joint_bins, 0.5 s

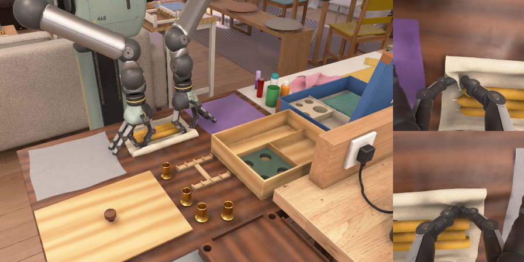R joints 101 22 -120 89 -62 3 -111, 601 -132 819, 14 -1 -99, -4 -100 0, 0, tips 0 -7 145, 23 103 129, 0 8 147, -23 101 130. L joints 103 7 -124 81 -57 10 -108, 608 38 821, 14 -1 -99, -5 -100 1, 4, tips 0 12 145, 23 -102 129, 0 -10 146, -23 -101 131. Torso joints 676. Base. Camera 1503 -515 1505, -70 46 -55, 55 83 0

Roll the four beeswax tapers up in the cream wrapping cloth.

131 129 129 130 126 130 128 1 128 135 125 128 125 130 128 119 124 128 126 129 131 129 129 129 126 130 128 0 128 124 128 128 128 128 128 132 128 128 128 128 128 128 128 128
